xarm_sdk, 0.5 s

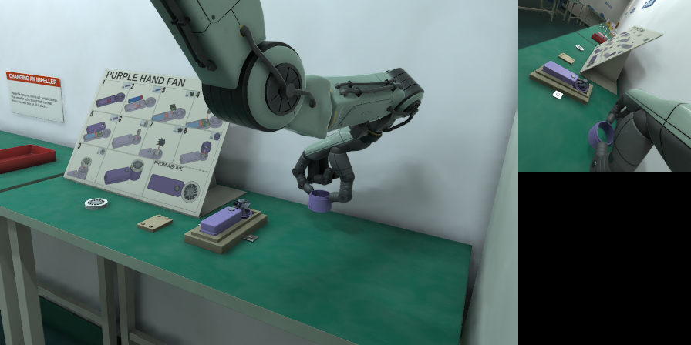R 657 -15 69, 0 -1 -100, 18 98 0, 24, tips 22 26 129, 22 86 130, 8 52 84, -13 50 74. Camera -90 -336 368, 80 51 -30, 55 -83 5
arm.set_servo_cartesian([657.2, -15.0, 68.7, -179.7, 0.3, 169.7])
arm.set_gripper_position(175)
arm.move_thumb(22.2, 26.3, 128.8)
arm.move_index(22.3, 86.0, 130.1)
arm.move_middle(8.2, 52.2, 84.0)
arm.move_ring(-13.3, 49.6, 74.4)

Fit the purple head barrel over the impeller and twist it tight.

arm.set_servo_cartesian([595.2, 87.9, 92.2, -179.8, -0.2, 187.0])
arm.set_gripper_position(65)
arm.move_thumb(22.3, 29.8, 127.7)
arm.move_index(22.3, 82.5, 128.8)
arm.move_ring(-13.3, 49.2, 74.7)
